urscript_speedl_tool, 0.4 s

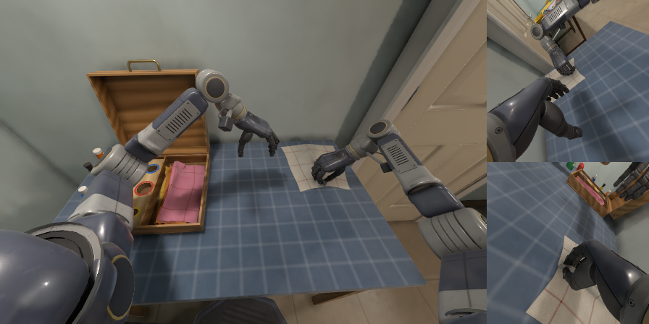R 306 520 402, -2 100 0, -100 -2 -5, 0, tips 16 45 119, 21 59 123, 4 61 122, -13 63 122, -28 65 109. L 41 371 399, 0 100 0, -100 0 -9, 83, tips 15 2 124, 21 -96 126, 4 -96 125, -13 -96 122, -27 -93 108. Base. Head 14 46. Camera 533, 0 72 69, 100 0 0

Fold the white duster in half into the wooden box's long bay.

speedl(in_tool([0.000, 0.000, 0.007, 0.00, 0.00, 0.00]), a=5) # right
rq_move(255) # right
set_thumb([-0.002, -0.009, 0.014]) # right
set_index([0.001, 0.000, 0.003]) # right
set_middle([-0.002, -0.007, 0.001]) # right
set_ring([0.000, -0.010, 0.000]) # right
set_little([0.000, -0.011, 0.000]) # right
speedl(in_tool([0.000, 0.001, 0.000, 0.00, 0.00, 0.00]), a=5) # left
rq_move(35) # left
set_thumb([0.000, 0.000, 0.000]) # left
set_index([0.000, 0.000, 0.000]) # left
set_middle([0.000, 0.000, 0.000]) # left
set_ring([0.000, 0.000, 0.000]) # left
set_little([0.000, 0.000, 0.000]) # left
set_base([0.000, 0.000, 0.000])
set_head([0.00, 0.00])
